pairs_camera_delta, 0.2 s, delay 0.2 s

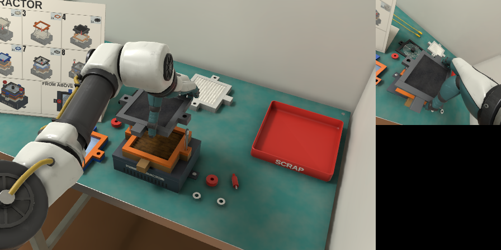R -47 -23 844, -5 72 69, 39 -62 68, 96, tips 15 -16 120, 21 114 118, 4 114 120, -13 114 117, -28 110 98. Base. Camera 733, 6 -73 -69

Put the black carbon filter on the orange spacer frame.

position x=-87 y=-22 z=-3 rotation rx=-0.1 ry=-0.2 rz=+0.2 thumb thumb_x=-2 thumb_y=+34 thumb_z=+5 index index_x=-1 index_y=-22 index_z=+6 middle middle_x=+0 middle_y=-10 middle_z=+2 ring ring_x=+0 ring_y=-7 ring_z=+2 | base forward=+0 left=+0 turn_left=+0.0
